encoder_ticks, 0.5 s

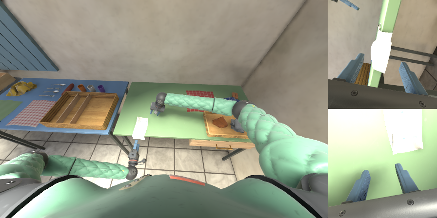R joints 56 26 -87 96 63 -63 -107, 682 83 893, 2 33 -94, 5 94 33, 50. L joints 27 48 -106 106 -71 -87 34, 454 218 790, 100 -5 -6, -6 1 -100, 70. Torso joints 916. Base. Head 0 52. Camera 137 3 1667, 61 0 -79, 0 -100 0
2685,2341,1058,3144,2765,1330,834,50,2351,2593,844,3258,1238,1059,2430,70,916,0,0,2048,2049,2640

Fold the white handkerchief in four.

2685,2342,1058,3145,2764,1330,835,50,2373,2582,855,3233,1253,1081,2446,70,916,0,0,2048,2050,2640
